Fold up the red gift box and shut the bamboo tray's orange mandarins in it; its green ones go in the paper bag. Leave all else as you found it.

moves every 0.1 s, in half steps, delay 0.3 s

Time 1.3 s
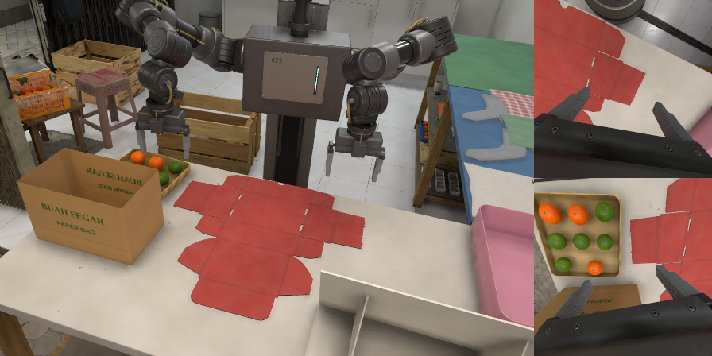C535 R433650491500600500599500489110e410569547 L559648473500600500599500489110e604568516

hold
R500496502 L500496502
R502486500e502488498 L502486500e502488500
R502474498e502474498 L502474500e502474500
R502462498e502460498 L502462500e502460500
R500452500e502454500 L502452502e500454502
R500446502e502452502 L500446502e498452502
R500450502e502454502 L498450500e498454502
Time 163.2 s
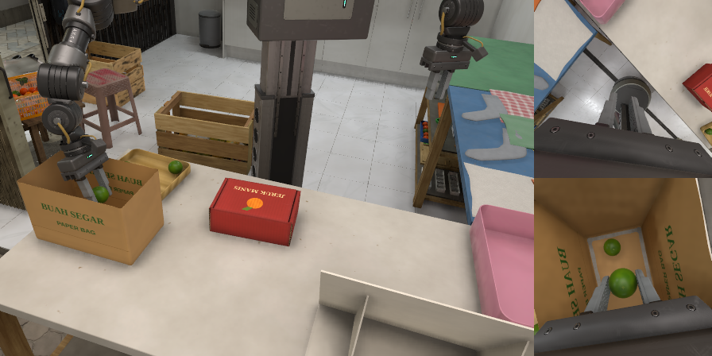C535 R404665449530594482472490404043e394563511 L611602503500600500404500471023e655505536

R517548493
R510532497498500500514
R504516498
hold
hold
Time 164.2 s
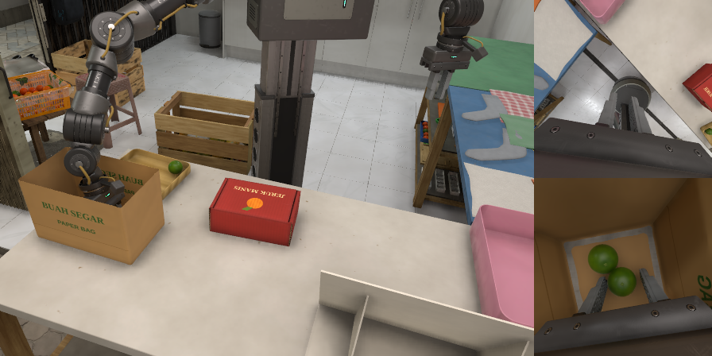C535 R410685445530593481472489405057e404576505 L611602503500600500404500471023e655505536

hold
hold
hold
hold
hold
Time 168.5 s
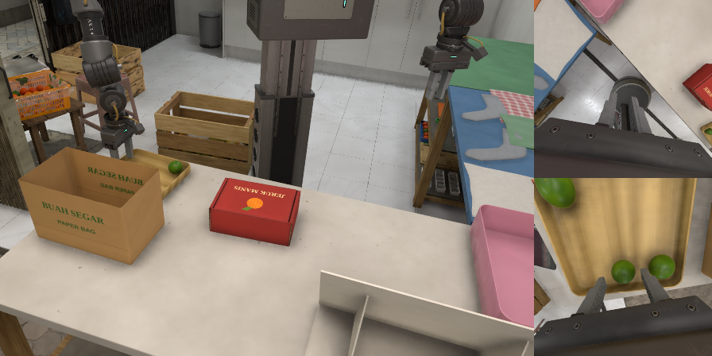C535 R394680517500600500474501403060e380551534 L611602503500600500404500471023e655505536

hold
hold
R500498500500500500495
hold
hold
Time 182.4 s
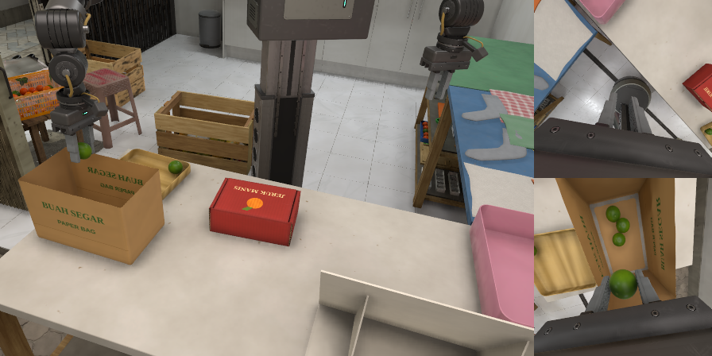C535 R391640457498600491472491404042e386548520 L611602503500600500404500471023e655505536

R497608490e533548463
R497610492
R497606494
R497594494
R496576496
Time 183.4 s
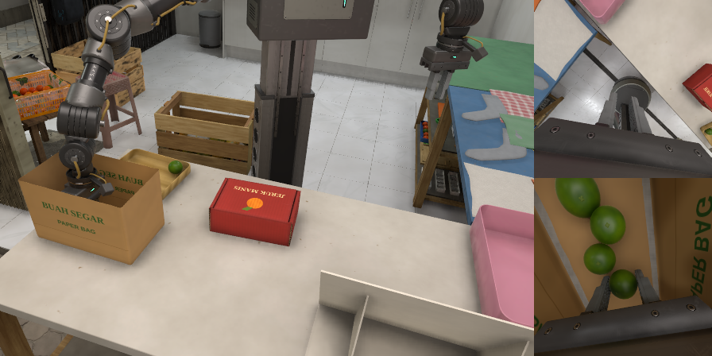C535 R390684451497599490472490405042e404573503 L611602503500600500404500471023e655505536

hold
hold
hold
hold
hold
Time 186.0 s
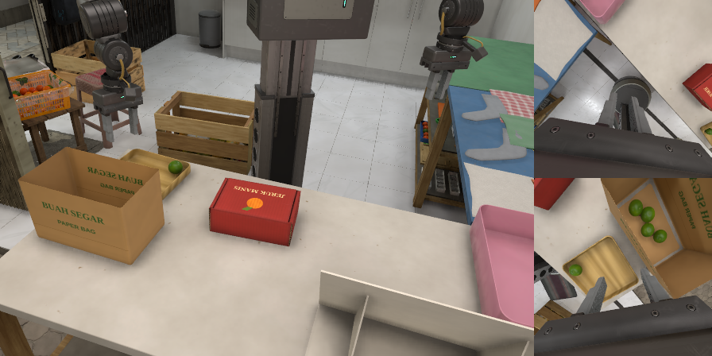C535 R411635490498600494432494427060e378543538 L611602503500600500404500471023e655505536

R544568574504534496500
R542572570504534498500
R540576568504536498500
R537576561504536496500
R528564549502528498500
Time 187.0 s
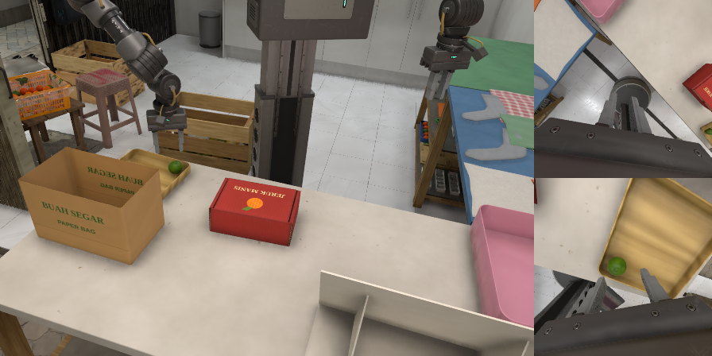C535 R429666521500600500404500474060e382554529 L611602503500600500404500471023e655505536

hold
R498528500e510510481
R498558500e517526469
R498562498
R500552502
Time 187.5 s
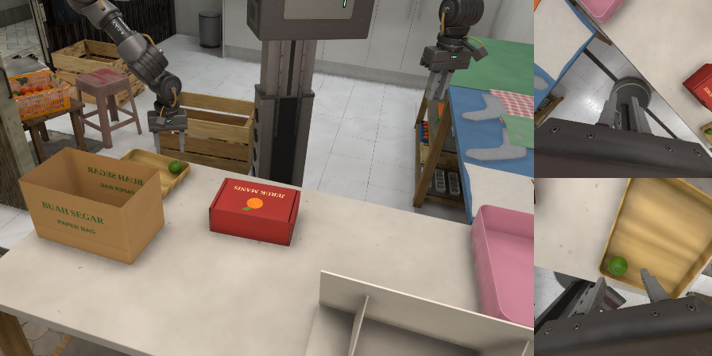C535 R429668522500600500403500474060e383555528 L611602503500600500404500471023e655505536

R500540500
R500532500
R500524502
R500520500
R500514500
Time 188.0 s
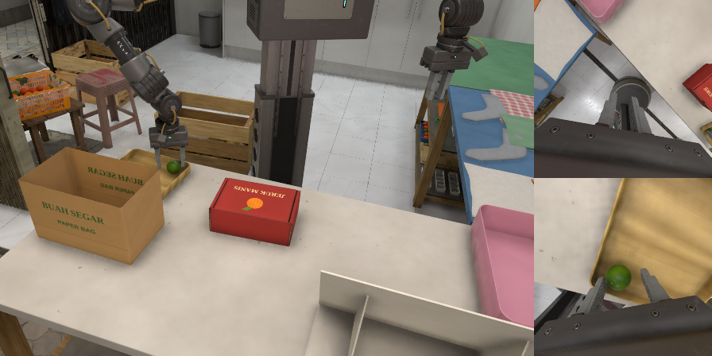C535 R429681521500600500404500474060e387563522 L611602503500600500404500471023e655505536

R500510500
hold
hold
R500500500
R500500500500500500495
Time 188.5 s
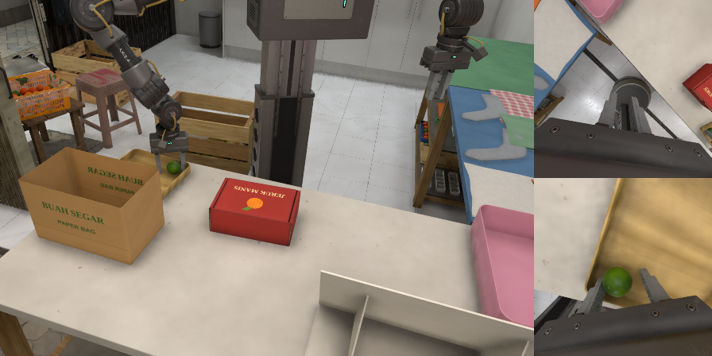C535 R429685521500600500404500474060e388565521 L611602503500600500404500471023e655505536

hold
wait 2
R500500500500500500495
hold
R500500500500500500495
hold
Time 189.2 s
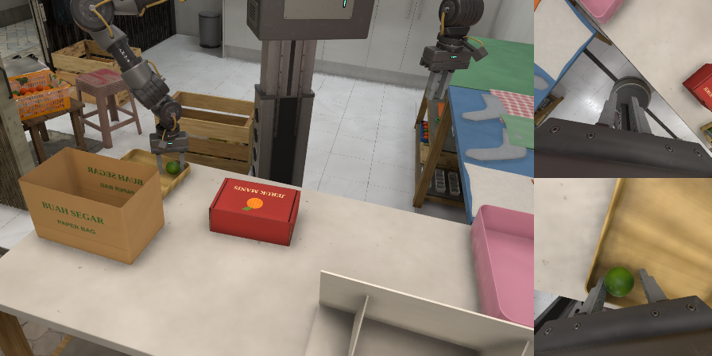C535 R429685521500600500404500474050e388565521 L611602503500600500404500471023e655505536

R500500500500500500495
hold
hold
hold
R500488500500500500495
R500468500
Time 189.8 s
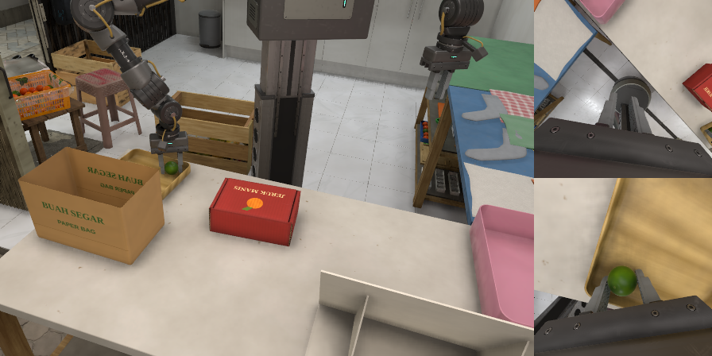C535 R429685521500600500404500474043e388565521 L611602503500600500404500471023e655505536

R500444500
R500424500
R500432502
R500462502500500500505
hold
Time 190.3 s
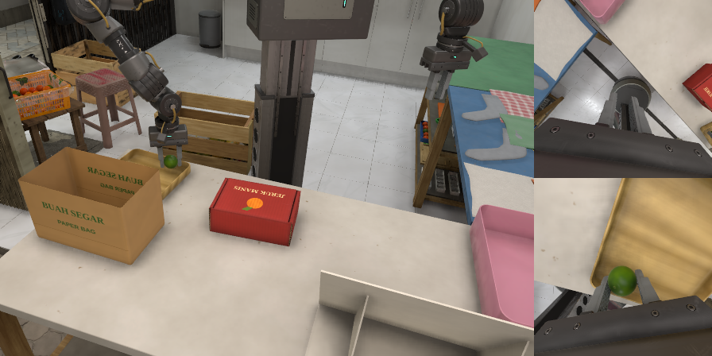C535 R429674521500600500404500474042e384558525 L611602503500600500404500471023e655505536

hold
hold
hold
R495478492500498500500
R487456483500494500500
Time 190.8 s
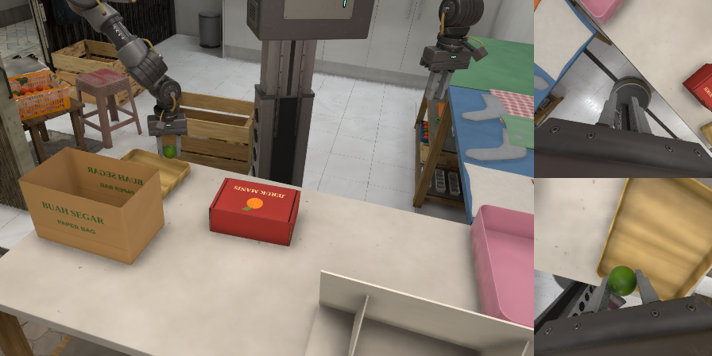C535 R429670521500600500404500474042e383556527 L610602503500600500404500471023e655505536

R479436470502484500500
R473428464504474500500
R464424451504468498500
R459428444504466498500
R453432438504466498500
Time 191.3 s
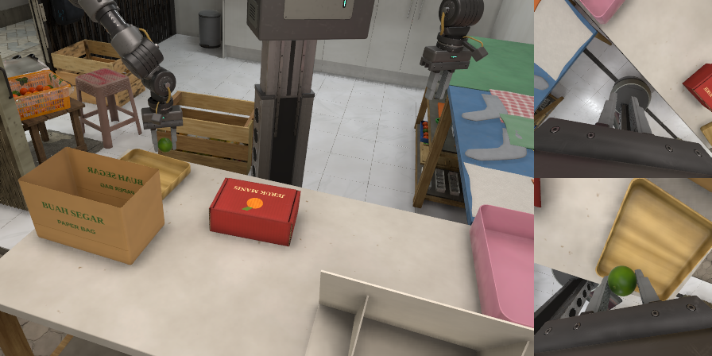C535 R425658516500600501407501464042e380549533 L611602503500600500404500471023e655505536

R450436433502468500500
R448442429502470500500
R446450427502470498500
R443462421502468498500
R441474419502466498500
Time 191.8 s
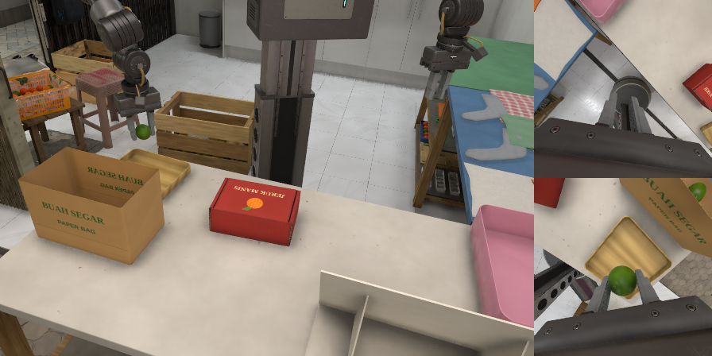C535 R413640500501600504421503438042e378544538 L611602503500600500404500471023e655505536

R439482416502466498500
R437488416502468498500
R437492416502468498500
R439496414502468500500e535506421
R439502416502466500500e547500416
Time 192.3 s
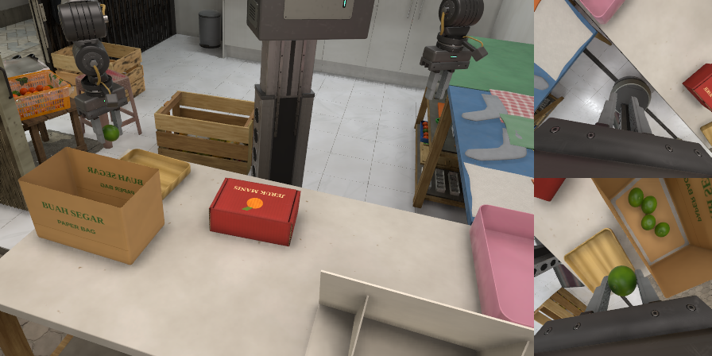C535 R398633478503600507443507418042e381545528 L611602503500600500404500471023e655505536

R443510421500466498500e554496408
R451542440500472498500e558506413
R463570459500482502500e556522429
R478594480500490504500e547542450
R490604497
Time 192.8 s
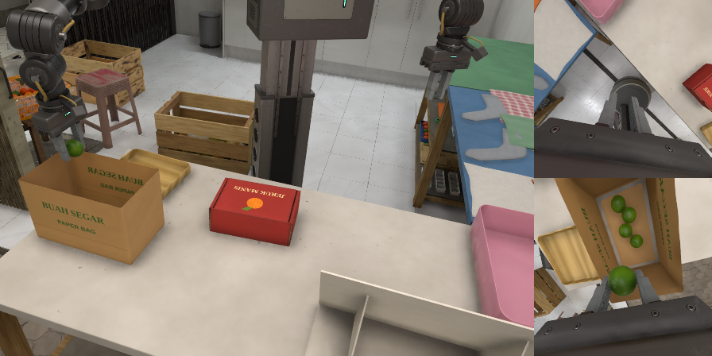C535 R384636459505599510468511406042e394546507 L611602503500600500404500471023e655505536

R499606508
R501608512
R503606512
R503604512
R503590510
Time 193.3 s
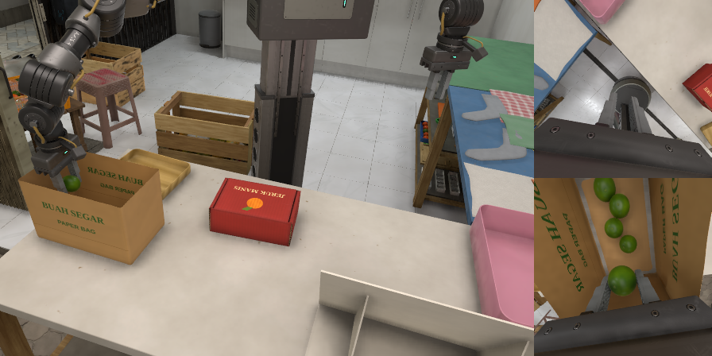C535 R381662457503599510472511405042e405561498 L610602503500600500404500471023e655505536

R501570508
R499550506
R500532504500500500515
R502516502
R500506500
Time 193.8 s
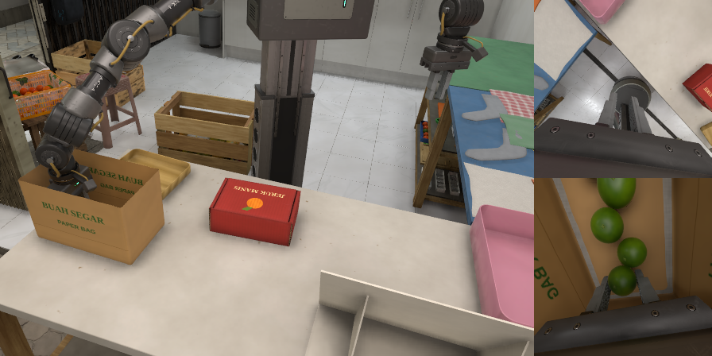C535 R382683459503599510472510405042e416580496 L611602503500600500404500471023e655505536

hold
hold
hold
R500476498e470460499
R498452496e450428500
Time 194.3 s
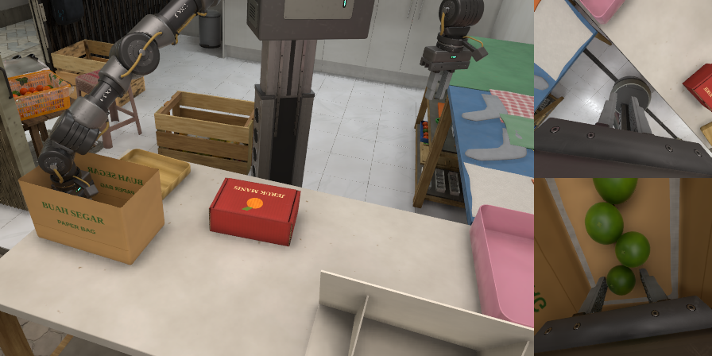C535 R382685460503599510472511405057e419584497 L611602503500600500404500471023e655505536

R497424494e441408505
R499408494e447410509
R499400492
R497400492
R499400490
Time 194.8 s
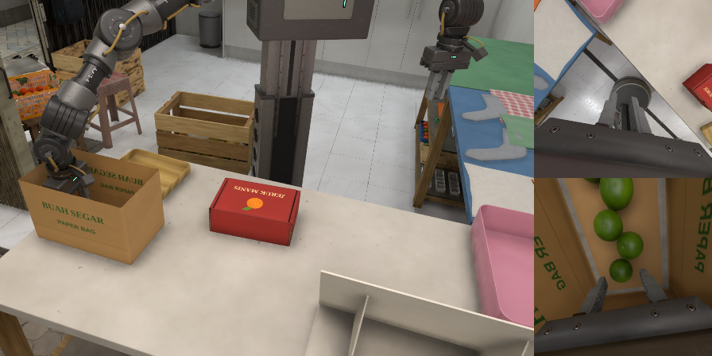C535 R381671458503599510472510405057e408567497 L610602503500600500404500471023e655505536

R501400492
R503400494
R504402498
R519410510
R536420525
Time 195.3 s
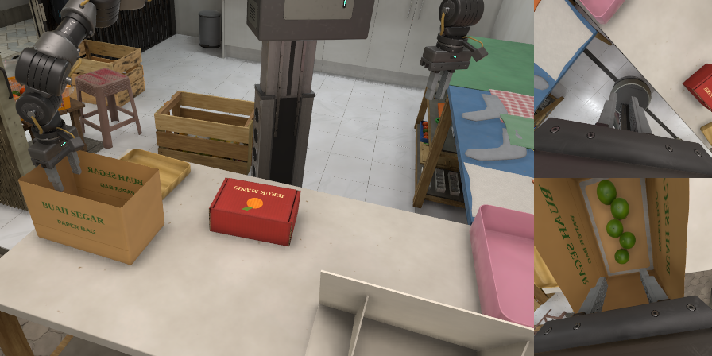C535 R381645456503599510472510405057e399549501 L611602503500600500404500471023e655505536

R555440541
R568462552
R577482559
R577494559
R564500550
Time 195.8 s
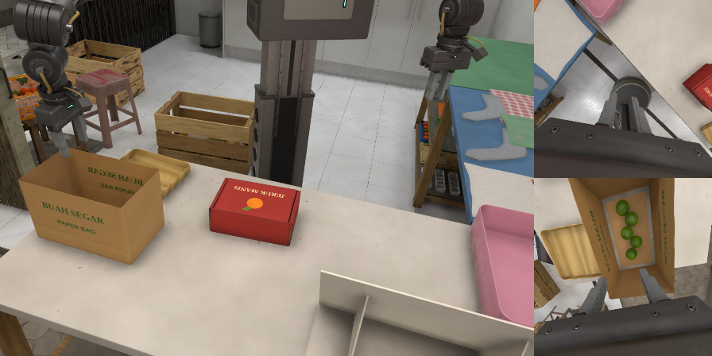C535 R392627463503600510472510404057e389540514 L611602503500600500404500471023e655505536

R547504536
R526504520
R509504509500500498500
R502502500
hold
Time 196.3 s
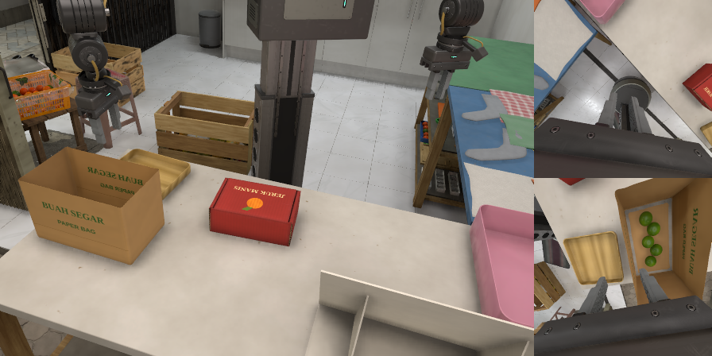C535 R406627474502599510472510404057e385541521 L611602503500600500404500471023e655505536

hold
hold
hold
hold
hold
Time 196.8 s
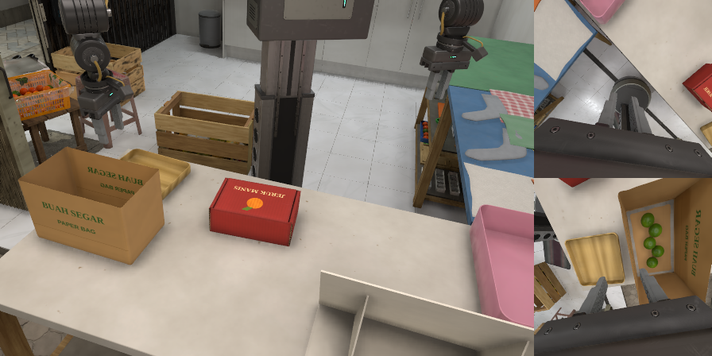C535 R406627474503599510472510404057e385541521 L611602503500600500404500471023e655505536

hold
hold
hold
hold
hold
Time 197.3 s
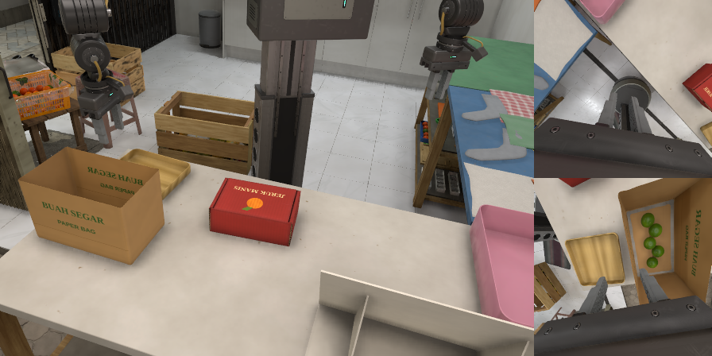C535 R406627474503599510472510404057e385541521 L611602503500600500404500471023e655505536

done
